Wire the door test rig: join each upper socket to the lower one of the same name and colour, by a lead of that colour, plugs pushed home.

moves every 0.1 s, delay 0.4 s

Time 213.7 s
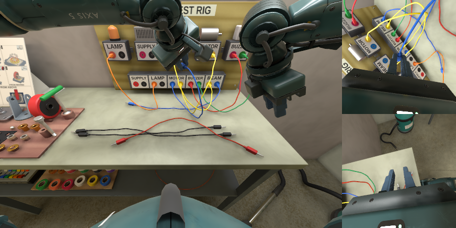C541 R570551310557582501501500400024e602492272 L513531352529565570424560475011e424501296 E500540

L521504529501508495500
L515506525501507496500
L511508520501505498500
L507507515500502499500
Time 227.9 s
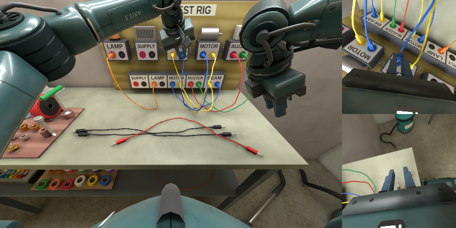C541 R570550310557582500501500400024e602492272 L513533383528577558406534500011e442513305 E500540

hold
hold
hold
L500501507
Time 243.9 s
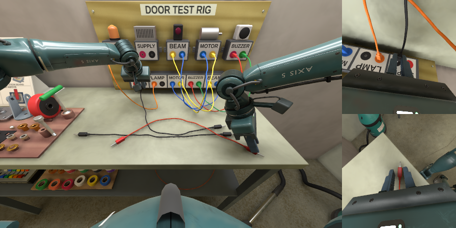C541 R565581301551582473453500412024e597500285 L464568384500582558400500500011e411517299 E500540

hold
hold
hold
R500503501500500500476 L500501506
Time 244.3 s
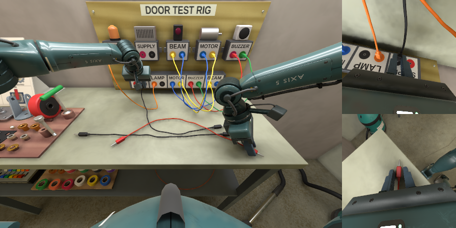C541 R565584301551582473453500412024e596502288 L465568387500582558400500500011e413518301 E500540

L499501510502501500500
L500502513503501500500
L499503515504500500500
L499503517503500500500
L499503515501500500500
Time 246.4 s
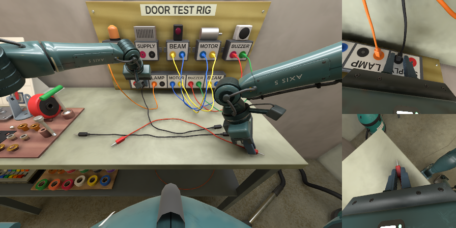C541 R565584301551582472453499412011e596502288 L464568389500582558400500500024e414519301 E500540

R479467515505484498500e479480496 L486486469500482500500
R477469517505483498500 L485490470500481500500
R476470518506482499500 L484492470500481500500
R475471519506482499500 L483494470499481501500
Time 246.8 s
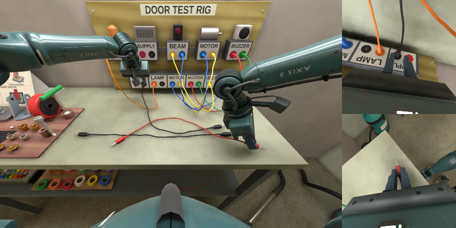C541 R562577303553582479460502408011e594499286 L463562384498582558400500496024e411514298 E500540

R475471519506483499500 L484494470499481500500
R475472518505483500500 L484494470500481500500
R475472519506482500500 L483494469500481500500
R475473519506482500500e489490494 L483495469499481500500e496489490
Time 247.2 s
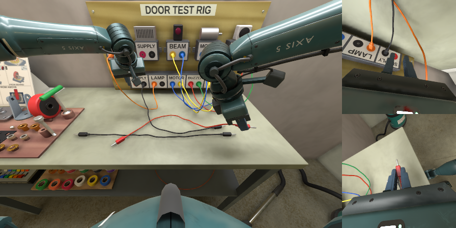C541 R553563310558582500485511402011e586491284 L457557370482581555405501469024e408508293 E500540

R474474520506482501500e490491494 L483495470499481500500
R473475520505482502500e491494496 L484494470499481501500
R472477521505483502500e492496499 L484495470499481501500
R471479523506483502500e492498501 L484494470500481500500
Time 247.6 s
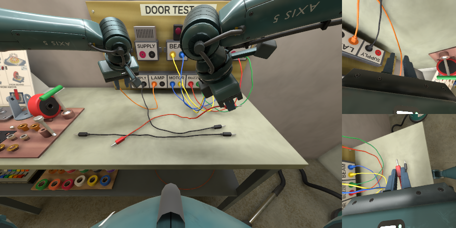C541 R541551318555580522511519403011e580487283 L450555357468581548418501443024e405504289 E500540

R470483523506482503500e493500502 L483494470500481500500
R469485523505482503500e493501503 L484495470499481500500
R468486524505482503500 L484494470499481500500e493493488
R467489525505482504500 L483494470500482500500e495487483
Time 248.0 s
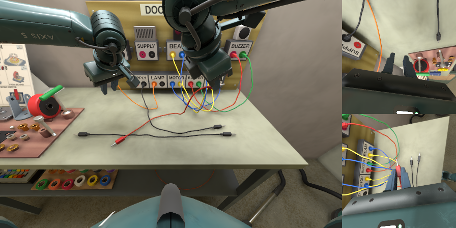C541 R529539327545579542536527411011e575484281 L442552343455582536437500422024e403500284 E500540

R467492525504482504500 L484494469500482500500e495489483
R467494525504482504500 L484495470500481500500e492495486
R466497526504482505500 L484495472499481500500e491498488
R466499526504482505500 L485495473499484500500
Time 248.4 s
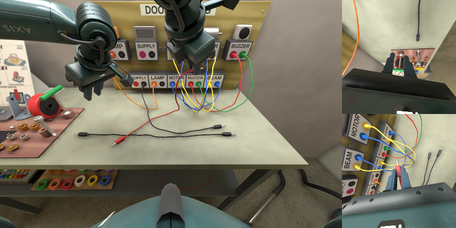C541 R516532338528576558557536426011e572484282 L435550330447582522462500407024e400497279 E500540

R466500526503482505500 L489496479500489500500
R466501526503482505500 L493498486500494500500
R467502526503483505500 L497499493
R467503526502483506500
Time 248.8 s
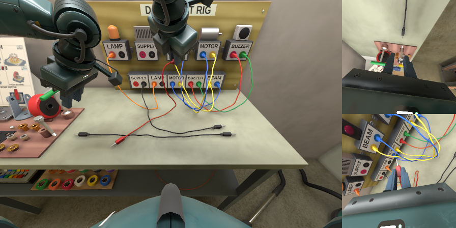C541 R501530349506574567572544446011e569488287 L428547317443582507489500401024e396494273 E500540

R467504527502482506500
R469504527502482506500 L500500501
R473505526501484505500
R478507524500486505500
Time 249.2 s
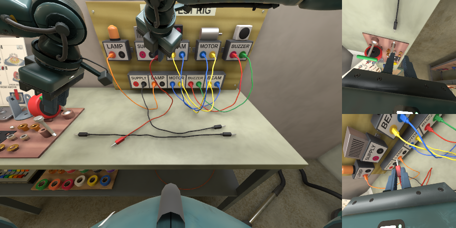C541 R488530359486571569579550466011e565494294 L425546310443582500500501400024e393495269 E500540

R484508521500490504500
R490508518500493503500
R494506513500496501500
R496504509500498501500
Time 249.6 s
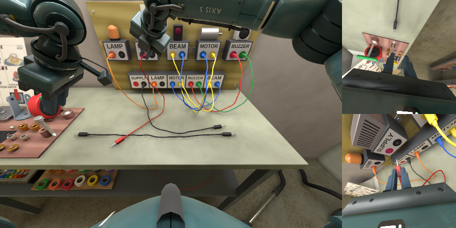C541 R474531370462567564581557488011e560504301 L424546310443582500500500400024e393495269 E500540

R498502504
hold
R500500500
hold
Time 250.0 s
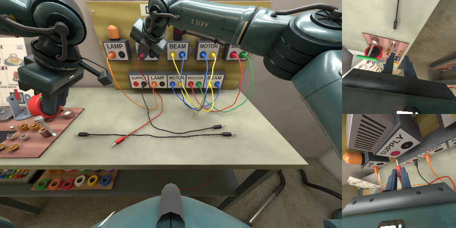C541 R468534379450565558579561499011e555512305 L424546310443582500500500400024e393495269 E500540

hold
hold
hold
R500500503500499500500
R501501507
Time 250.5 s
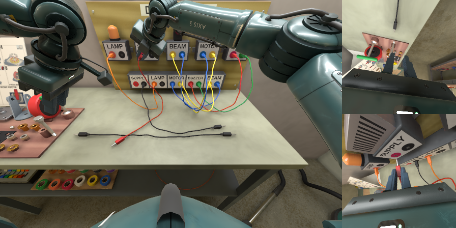C541 R467535381449564558579562500011e555513305 L424546310443582500500500400024e393495269 E500540

R501501508
R500500508
R500499509
R500500510501500500500
R500501507
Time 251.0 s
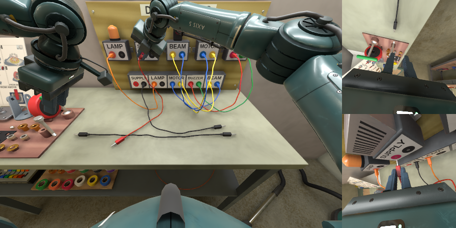C541 R468535382449564557579562500011e554514305 L424546310443582500500500400024e393495269 E500540

R500501505
hold
hold
R500501507501501500500
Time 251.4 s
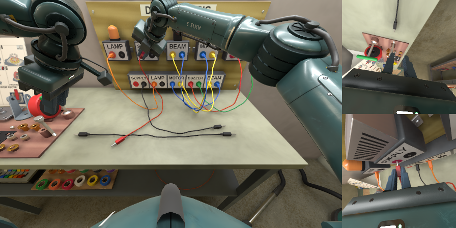C541 R467535386449564557579562501011e551515306 L424546310443582500500500400024e393495269 E500540

R500501511502501500500
R499502513503502500500
R499502514505503500500
R499502514505503501500
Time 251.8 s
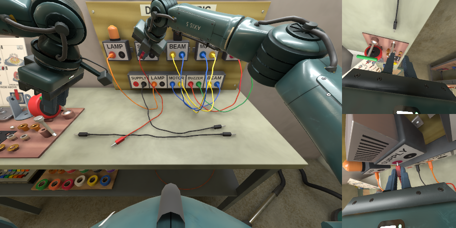C541 R467535386449564557579562501011e550516306 L424546310443582500500500400024e393495269 E500540

R499502514
R499501515500499501500
R500501514497496500500
R499502513
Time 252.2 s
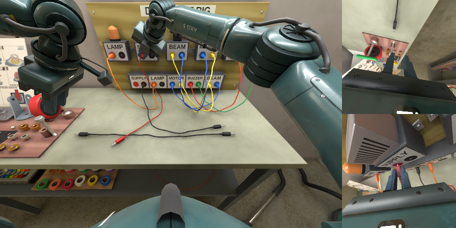C541 R467536389451563560579561501011e548516306 L424546310443582501500501400024e393495270 E500540

R499502514
R498503515505502502500
R498503516507504502500
hold
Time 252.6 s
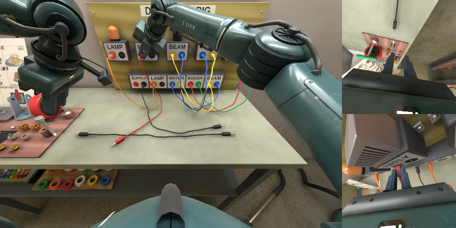C541 R467535389449566555580561500011e545517306 L424546310443582501500501400024e393495270 E500540

hold
hold
R500501509502501501500
R501500502501500501513
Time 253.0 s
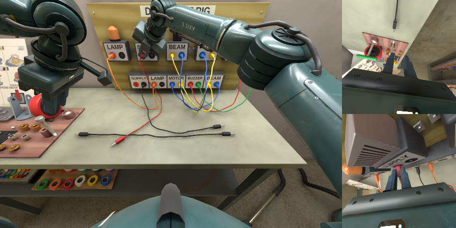C541 R467536390450565557579561500011e545517307 L424546310443582501500501400024e392495270 E500540

R501500501
R499500499
R499499499500500500500
hold
hold
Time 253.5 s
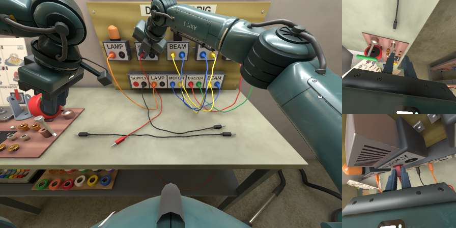C541 R468535389450565557579561500016e547516306 L424546310443582500500500400024e393495269 E500540

R501499498
R506493494
R513488488500501499500
R523489481500506497500
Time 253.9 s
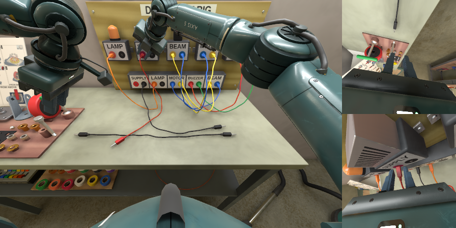C541 R468535389449565557579562500024e547517306 L424546310443582500500500400024e393495269 E500540

R531493475500511495500
R535499473499514494500e532472485
R536503473499516493500
R536507474498517493500
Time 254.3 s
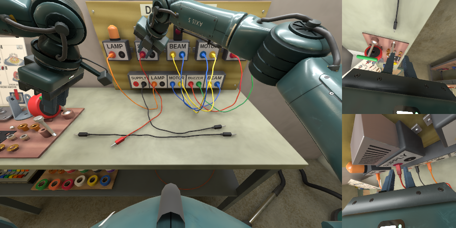C541 R470533386450565557579561500024e552514305 L424546310443582500500500400024e393495269 E500540

R535508475498517493500
R535509475497517492500
R535509474496517492500
R536508474496517493500
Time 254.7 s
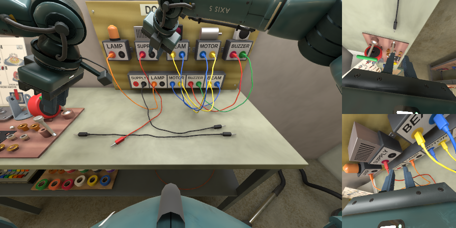C541 R485531375468568565583554484024e566503299 L424546310443582500500500400024e393495269 E500540

R535508474496517494500
R535509475495517494500
R535509474494517493500 L501501500500499500500
R535509474494516494500 L509505500500495501500
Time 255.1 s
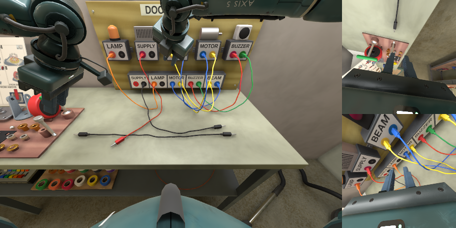C541 R498535365489572568582546464024e572496294 L424546310443582500500500400024e393495269 E500540

R535508474494516495500 L518510500500490501500
R535509475494517495500e507493491 L527515501500486500500
R534509475494517495500e506493491 L532518500500483500500
R534509474493517495500 L534519500500482500500
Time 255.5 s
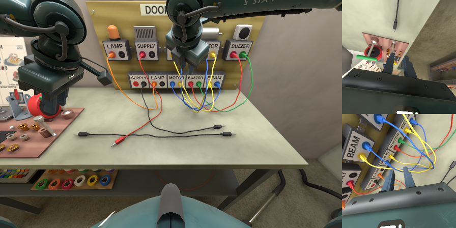C541 R514538354513576563573535442024e576492289 L424546310443582500500500400024e393495269 E500540

R535508474493517496500 L535519501500482500500e532500523
R535508474493517497500 L535521501500481500500e531502522
R535508474493516497500 L532521500500482500500e528506520
R535509475492516497500 L527523500500483499500e521509518
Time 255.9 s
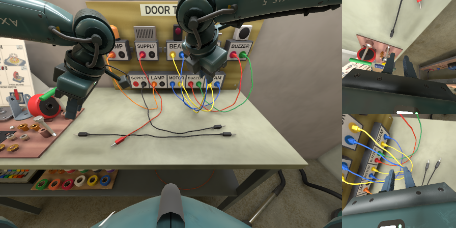C541 R531543341536579549557523421024e580489285 L435552310444582489520500402024e403493278 E500540

R534509476492516498500 L520523500500485499500e515510515
R529507478494514498500 L511519500500491500500
R525506481495512499500 L504514499500496500500
R518504486496508499500 L500507500
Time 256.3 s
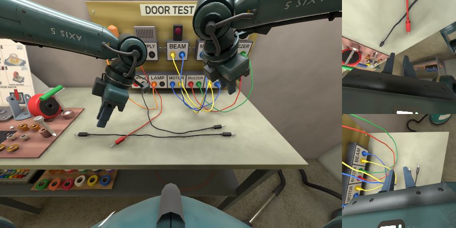C541 R546546330550581530536512407024e586489282 L450561311449581473546500411024e417494288 E500540

R512503491498504499500
R506501495
hold
hold
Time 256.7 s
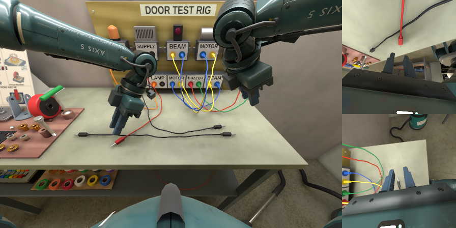C541 R560550320556582511516502401024e594491279 L456570311453582466559500420024e422498293 E500540

hold
hold
hold
hold
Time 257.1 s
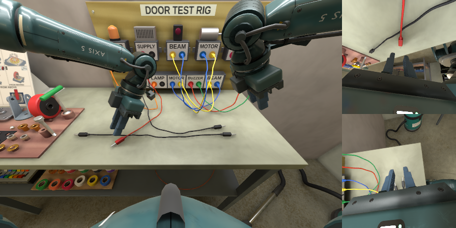C541 R563550318557582507512500401024e596492278 L456570311454582466559500420024e421498293 E500540

L500508501
L500516501500501500500
L500520501500502500500
L501520502500503500500
L501519501
L500515500
L500510500
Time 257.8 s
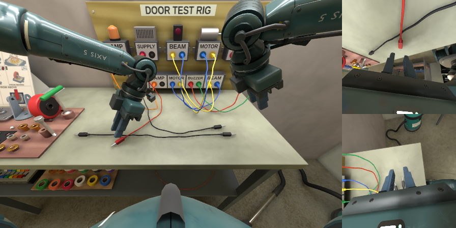C541 R563550318557582507512500401024e596492278 L456574311454582466559500419024e422500294 E500540

L500507500
L500504500
hold
L500502500500501499476
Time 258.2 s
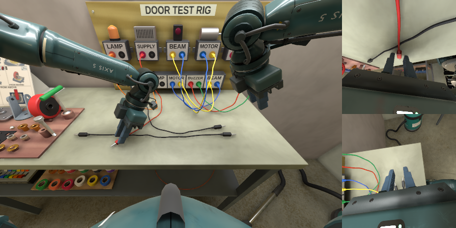C541 R563550318557582507512500401024e596492278 L456581311453582467557500418024e423504297 E500540

hold
hold
hold
hold
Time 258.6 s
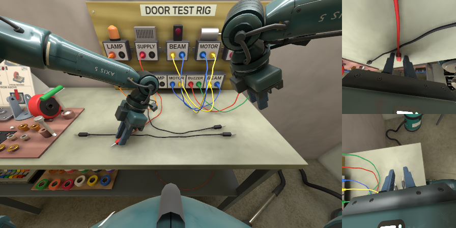C541 R563550318557582507512500401024e596492278 L456583312452582467557500418024e423504298 E500540

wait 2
R496506501500501500500 L501491500500502500500
R490513501 L503481502500505500500
R484520500500502500500 L504476507500510500500e506487493
R480526500500503500500 L504478511500516500500
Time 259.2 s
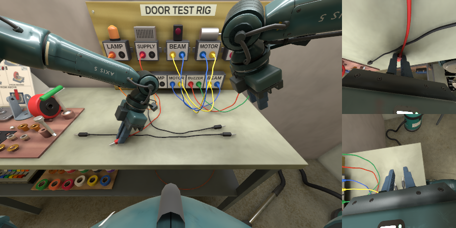C541 R563550318557582507512500401024e596492278 L456583312452582468556500417011e423504298 E500540

R481528501500503500500 L504481514500519500500
R483528501500503501500e482506516 L504483517500519500500
R488525501500503501500 L504485518500519500500
R493520500500502500500 L503486519500519500500
